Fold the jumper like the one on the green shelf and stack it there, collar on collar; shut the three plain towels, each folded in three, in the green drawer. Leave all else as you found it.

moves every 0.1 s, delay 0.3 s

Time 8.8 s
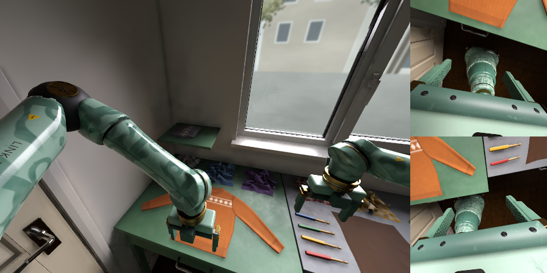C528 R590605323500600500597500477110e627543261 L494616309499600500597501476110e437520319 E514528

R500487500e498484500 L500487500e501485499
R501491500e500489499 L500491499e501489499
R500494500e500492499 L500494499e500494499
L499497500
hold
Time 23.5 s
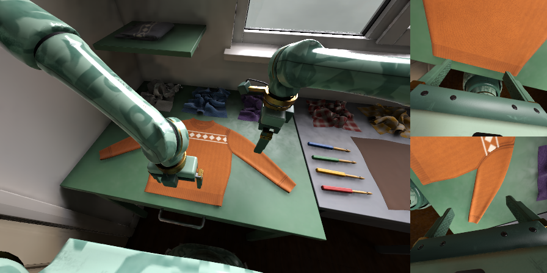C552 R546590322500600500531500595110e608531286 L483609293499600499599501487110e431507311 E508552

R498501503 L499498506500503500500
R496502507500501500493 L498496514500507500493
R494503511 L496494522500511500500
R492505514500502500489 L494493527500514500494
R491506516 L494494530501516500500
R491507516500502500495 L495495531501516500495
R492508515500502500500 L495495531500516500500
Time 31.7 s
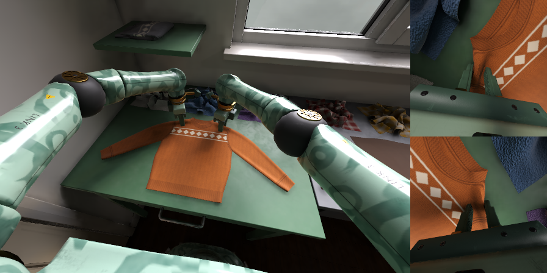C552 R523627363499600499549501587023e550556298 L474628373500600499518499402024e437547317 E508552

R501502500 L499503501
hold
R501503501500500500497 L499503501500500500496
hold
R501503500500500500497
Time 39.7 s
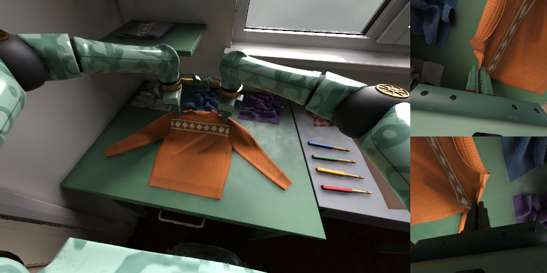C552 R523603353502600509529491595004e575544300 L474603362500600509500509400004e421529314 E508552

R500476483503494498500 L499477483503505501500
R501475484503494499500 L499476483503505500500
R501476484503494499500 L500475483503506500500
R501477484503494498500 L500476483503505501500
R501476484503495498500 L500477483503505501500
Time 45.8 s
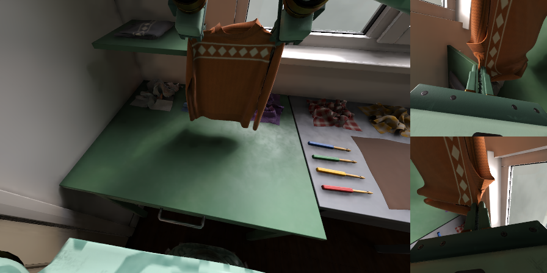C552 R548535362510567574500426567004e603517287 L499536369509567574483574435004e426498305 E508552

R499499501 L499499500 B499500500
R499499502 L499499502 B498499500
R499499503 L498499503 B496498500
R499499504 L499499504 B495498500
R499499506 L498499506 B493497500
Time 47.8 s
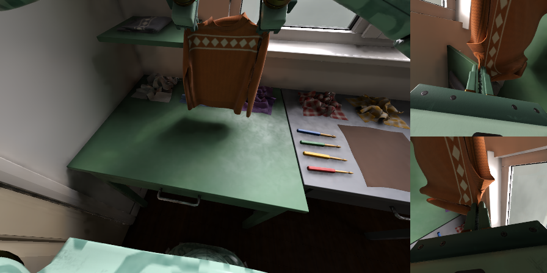C552 R543536382510567574500426567004e589520295 L494536388509567574483574435004e428505309 E508552

R496499513 L495499513 B486495500
R496499513 L496499513 B487495500
R498499512 L497499512 B488495500
R498499511 L497499511 B489495500
R497499509 L497499509 B490496500
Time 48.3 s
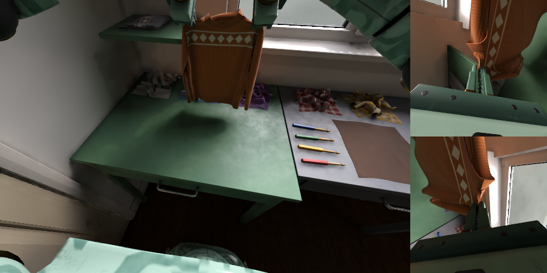C552 R541536390510567574500426567004e581521297 L492536396509567574482574435004e431508311 E508552

R498499508 L498499508 B491496500
R498499507 L498499507 B493497500
R499499505 L498499505 B494498500
R498499504 L498500504 B495498500
R499499501 L498499502
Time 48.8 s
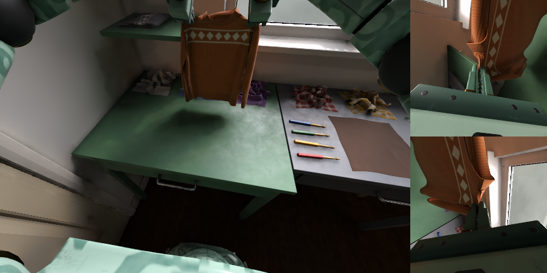C552 R539536396510567574499426567004e574521299 L490536402509567574482574435004e434510312 E508552

R500499500
R500500501
hold
hold
L500498499
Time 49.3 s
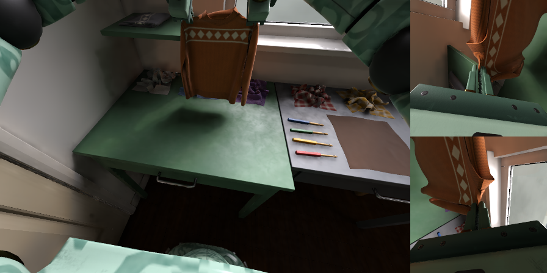C552 R539536398510567574500426567004e571520299 L490536404509567574482574435004e435511313 E508552

hold
hold
hold
hold
R500499499
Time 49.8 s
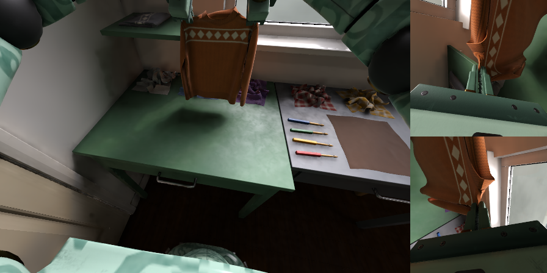C552 R538536398510567574500426567004e571520299 L490536405509567574482574435004e435511312 E508552

hold
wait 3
R501503502500501501500 L500503502500499499500
R501508504500502502500 L501507505500499498500
R501513504500502503500 L501512505500498497500
R501515502501502503500 L501515502499498497500
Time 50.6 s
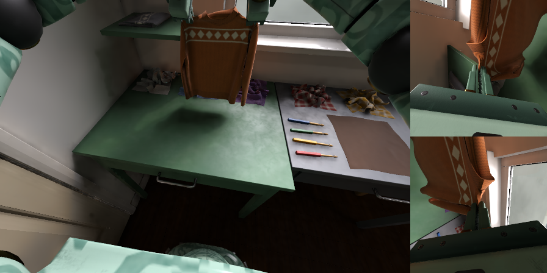C552 R538536398510567574500426567004e571520299 L490536405509567574482574435004e435511312 E508552

R500516496501502502500 L500516496
R499516491 L499516491
R499515487 L497516487
R498515486 L497515486
R499514485 L498514485
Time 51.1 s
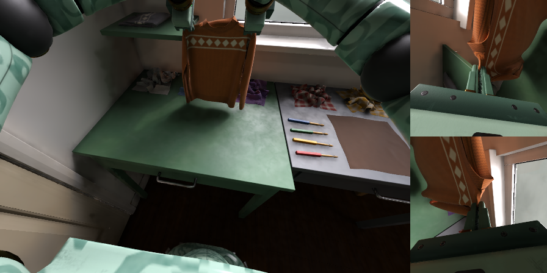C552 R539543399510567574505426567004e572524300 L490543406510567573487574434004e435514314 E508552

R499513485 L498513485
R498513485 L497512485
R498512484 L497512484
R498513483 L498512484e489500497
R498512484 L498512484e489498496
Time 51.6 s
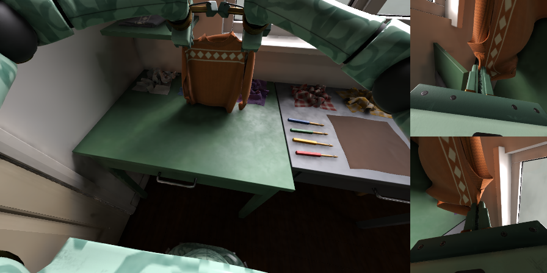C552 R538552392510566574506425566004e581529299 L489552399510567574487574434004e427516313 E508552

R498512485 L498512484
R498513485e509502497 L497513485500499500500
R498514485 L497513485
R498513485 L498513485500500500500
R498513484 L498513485
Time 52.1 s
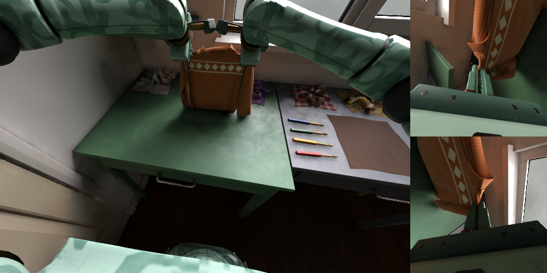C552 R537559384510566574505425566004e587533298 L488558390510567574487574434004e421516312 E508552

R498512485 L498513485
R498513485 L498513485
R498514485 L497513485
R498514485 L498514485
R498513485 L498514485
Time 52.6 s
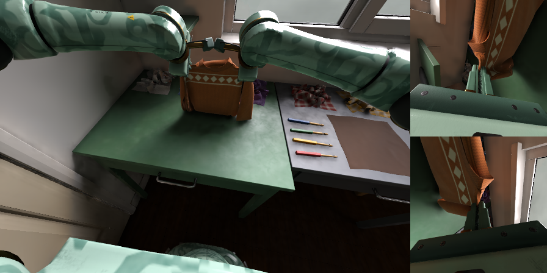C552 R535567375509567574505425566004e592536296 L487567382510567574488574434004e416519311 E508552

R498513485 L497513485
R498514485 L497513485
R498514485 L498514485
R498513485 L498513486
R498514485 L498513485
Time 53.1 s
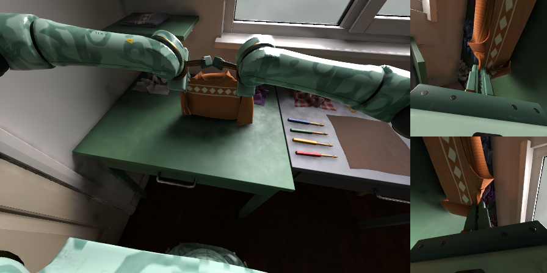C552 R534574368510567574505425566004e594539295 L486574375510567574488574434004e414521310 E508552

R499514485 L498514485
R499513486 L498514485
R498513485 L498514485
R498514485 L498513486
R498514486 L497513486e499504500
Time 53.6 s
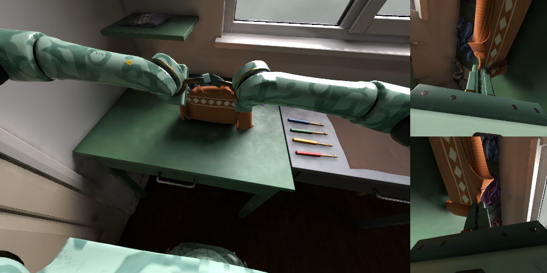C552 R534582360510567574505425566004e596543294 L485581367510567574488574434004e412525310 E508552

R498511489 L498511488
R499507492 L499507492
R500503495 L499504496
R500501498
hold
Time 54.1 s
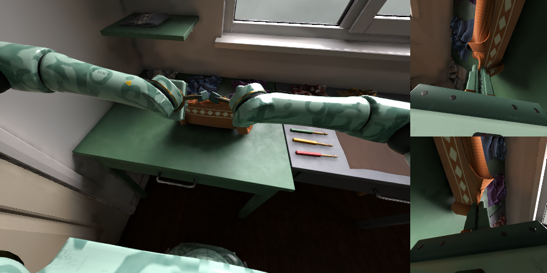C552 R532589353509567574505425566004e597548293 L484589360510567574488574434004e411528310 E508552

hold
L500499499
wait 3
R500502496 L499503497
R499506493 L499506493501499500500
R499510489 L498510489
R499513487501501500500 L498513487
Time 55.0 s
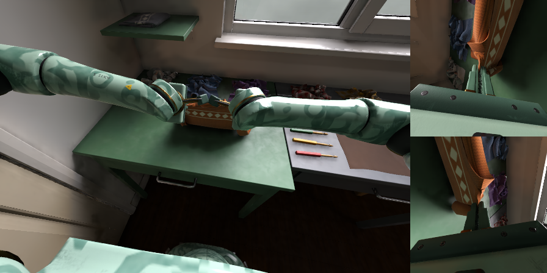C552 R532590352510567574505426567004e597548293 L484590359510567573487574434004e411528310 E508552

R498514486e499507499 L497514486501500499500
R498514485501501500500e499507499 L498514485501499499500
R498514485e499509499 L498514485501499499500
R499515485e499510498 L498515485
R498514485501501500500 L497514486
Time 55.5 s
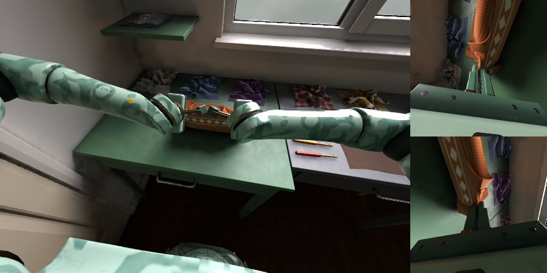C552 R532596347510566574506425566004e597552292 L483596353510566574488575435004e410532310 E508552

R498514485 L498514485501499499500
R498514486 L498514485
R498514485500501501500 L498514486
R498514485501501501500 L497514486501499500500
R499514485 L498514485
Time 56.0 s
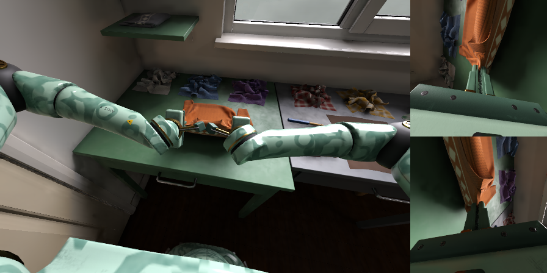C552 R531603339511565575507424565004e596557291 L482603345510565575490576436004e410539311 E508552

R499515485 L498515485e503512501
R498514486 L498515485e503511501
R498514485 L498514485e502513499
R498514485 L498514485e501513499
R498514484 L498513484
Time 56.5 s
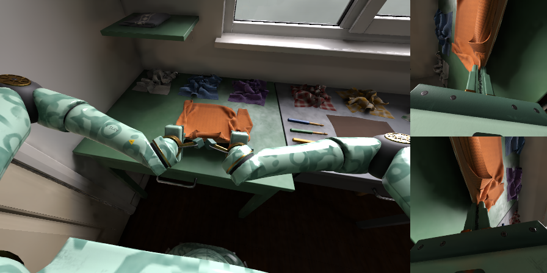C552 R530611331510564576508424564004e596564289 L481611337510564576491577436004e411546311 E508552

R498513484 L497513484
R498512483e496511496 L497512484
R498511483e496510496 L497511483
R498508486 L498508485
R499505489 L499505489
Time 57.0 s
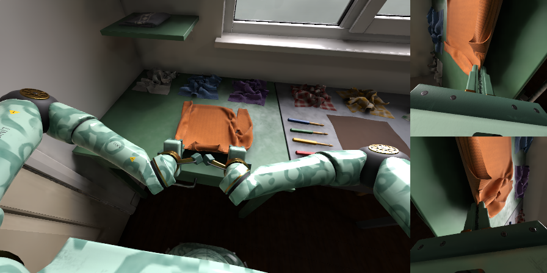C552 R528619323510564576508424564004e594571287 L480619329510564576491577436004e412553310 E508552

R500502494 L499502495
hold
hold
L500500500
hold
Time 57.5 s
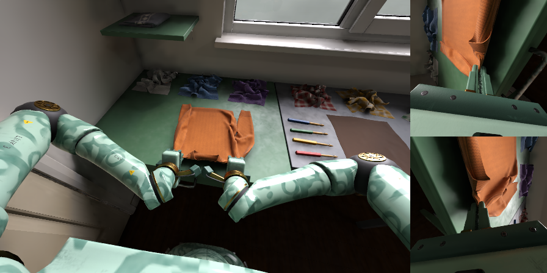C552 R528623316510564576508424564004e593575285 L479623323510564576491577436004e413559308 E508552

R500500500500500500505 L500500499500500499504
R500499500 L500499499
R500499499500500500509 L499499499500500500509
R500498499 L499499499
R500499499500500500507 L500499499500500500507
R500499499 L500498499
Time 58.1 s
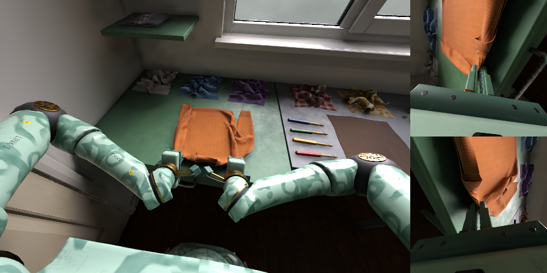C552 R528623316510565576508424564015e593575285 L479623323510564576492577436015e413559308 E508552

R500499499
L500499499
hold
hold
hold
hold
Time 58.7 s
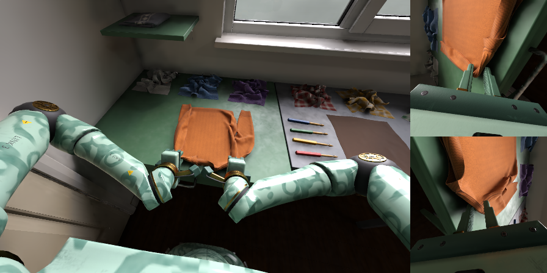C552 R528622316510565576508424564022e593575285 L479622322510564576492577436022e412559308 E508552

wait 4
R499497493497500500503 L499497493497500501503
R498494487494500501507 L499494487494500501507
R498490487490501502500 L498490487490500502500e497486503
R500488490487501502500 L498488490487500502500e496476505
R502486494486500502500 L497486495485500502500e492472503
R505485496485500502504 L496485498485500503504
R507485497485500502500 L495485499485500502500
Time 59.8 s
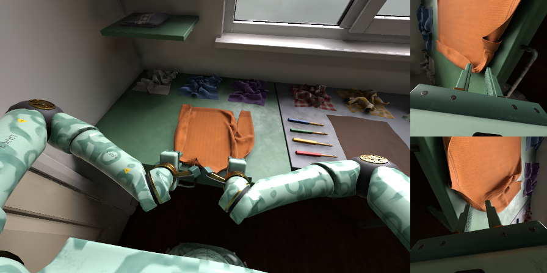C552 R527620312510571570510430570029e593576284 L478620319509571570490571430029e412557309 E508552

R509486498486500502500 L495486500485500502500
R510489499488500502500 L494489501487500502500
R512491499489500502503 L493490502489500502503
R514492500491500501500 L492492503491500501500
R516492501492500501500 L491492503492500501500
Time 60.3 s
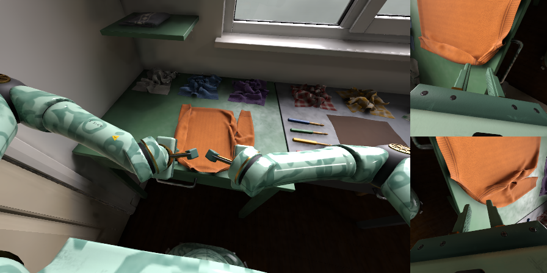C552 R530612310507587548512451587033e599567286 L476612317506587548488549413033e406542308 E508552

R519492501492500501500 L490492505492500501500
R522493501492500501503 L490493506493500501500
R524494501493500501500 L489493506493500501500
R526494502493500501500 L488494506492500501504
R528495502492500501500 L487495508492500501500
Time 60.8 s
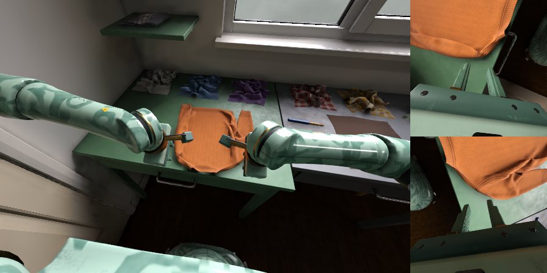C552 R539608310504595531513469594039e610560282 L471608319504595531487531406036e399535304 E508552

R531496502492500501503 L486496509492500501504
R533496503492500501500 L485496509492500502500
R533497503493500500500 L485497509493500502500
R528498502494500500500 L487498508495500501500
R521499501496500500500 L490499506496500500500
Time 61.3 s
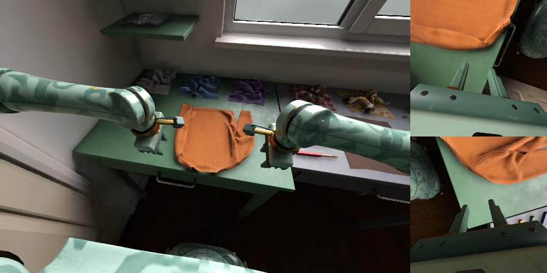C552 R553605311502598518513482597042e619557274 L465605323503598518487518403042e394533301 E508552

R511500501498500500500 L495500503
L498500501
hold
hold
R500499499
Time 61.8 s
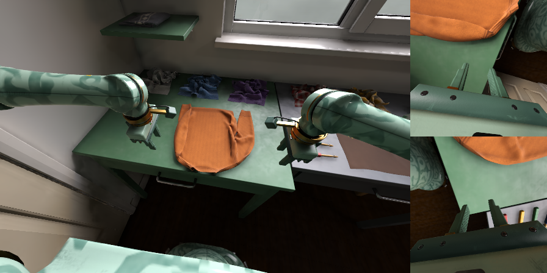C552 R565605312501600509513491599042e625555268 L459605327502600509487509401042e392533299 E508552

B502500500
B505500500
B509500500
B513500500
B516500500
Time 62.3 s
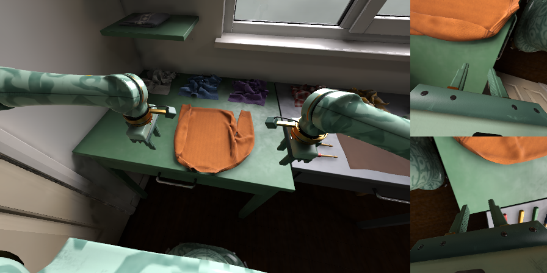C552 R565604313502600509513491599042e625555268 L459604327502600509487509401042e392533298 E508552

B519500500
B521500500
B523500500
B524500500
B524500500
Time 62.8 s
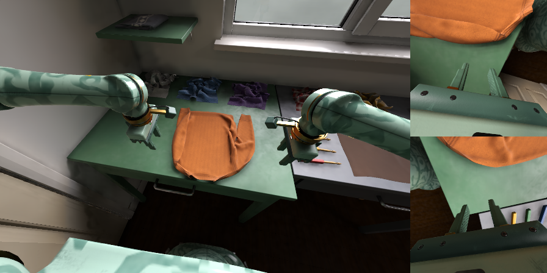C552 R565605312502600509513491599042e625555267 L459605327501600509487509401042e392533297 E508552

B524500500
B523500500
B521500500
B519500500
B516500500
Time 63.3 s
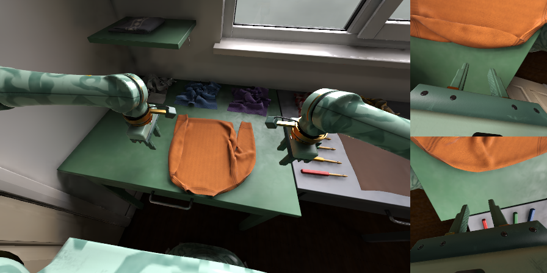C552 R565605312502600509513491599042e625555266 L459605327501600509487509401042e392533297 E508552

B513500500
B509500500
B505500500
hold
hold
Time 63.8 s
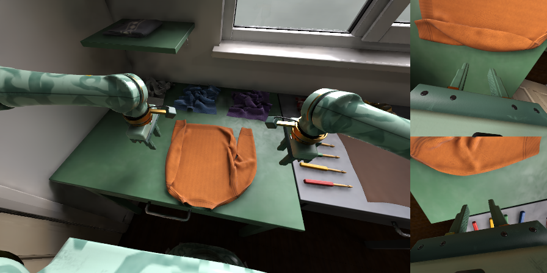C552 R565605312502600509513491599042e625554267 L459605327501600509487509401042e392533298 E508552

R497500507499500500500
R494500517
R491501527498500501500
R489502533497500501500
R488504535497500501500
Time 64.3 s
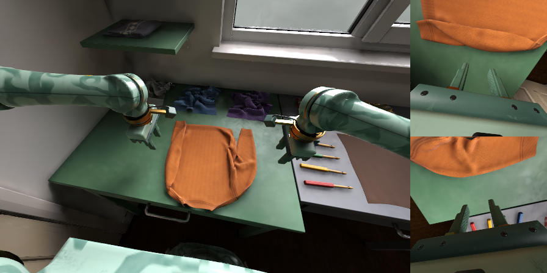C552 R565605315501600508513492599042e624555269 L459604327501600509487509401042e392533299 E508552

R488505535497500500500
R488506535498500500500
R488507534498501501500
R488510534
R488512534500501500500
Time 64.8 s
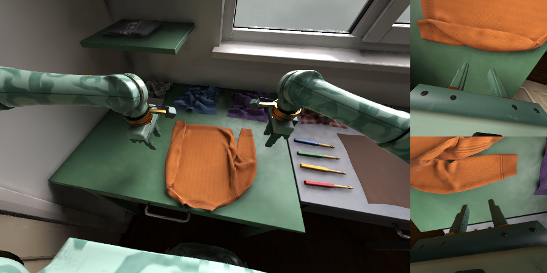C552 R559607333501600501513499599042e612556281 L459605327501600509487509401042e392533298 E508552

R488516533501502500500
R488518531
R491516525502502500500
R494512517
R497507509
